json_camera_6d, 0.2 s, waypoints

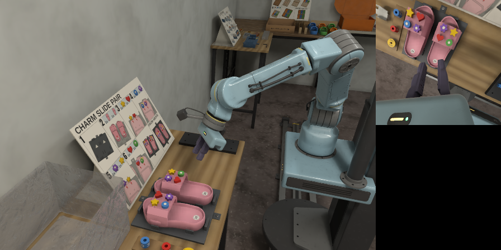R 28 75 858, -44 84 32, -30 -47 83, 24. Base. Camera 673, 0 -86 -50
{"arm": {"position": [0.028, 0.075, 0.858], "rotation": [-0.846, -0.273, -0.459, -0.298, -0.472, 0.830], "gripper": 0.024}, "base": [0.000, 0.000, 0.000]}

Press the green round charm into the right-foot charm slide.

{"done": true}
